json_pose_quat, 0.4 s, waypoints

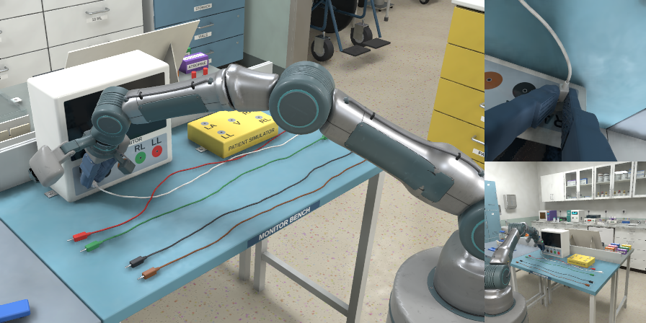R 634 594 62, 48 17 -86, -34 94 0, 10. Base. Camera -559 832 805, 76 -40 -50, -45 -89 3
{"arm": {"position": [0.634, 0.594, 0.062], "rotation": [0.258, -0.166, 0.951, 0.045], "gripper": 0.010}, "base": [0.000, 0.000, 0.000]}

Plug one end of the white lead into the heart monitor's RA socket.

{"arm": {"position": [0.635, 0.594, 0.061], "rotation": [0.258, -0.166, 0.951, 0.044], "gripper": 0.025}}
